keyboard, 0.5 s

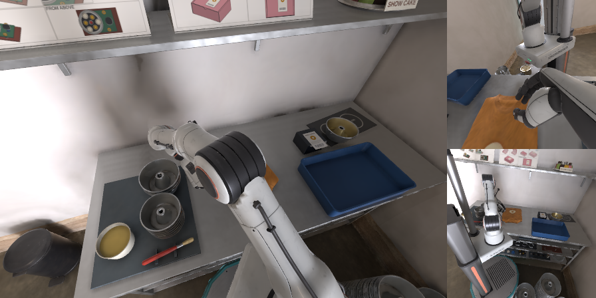R 13 646 407, 67 67 31, 32 11 -94, 22, tips 22 46 176, 33 90 177, 9 89 177, -14 57 93, -30 55 84. Base. Head 26 50. Camera 1645, 0 77 64, 100 0 0

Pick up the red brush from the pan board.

> a32 r13 s145 k6 q8 l3 z6 thumb 0 -4 1 index 1 1 1 middle 0 2 1
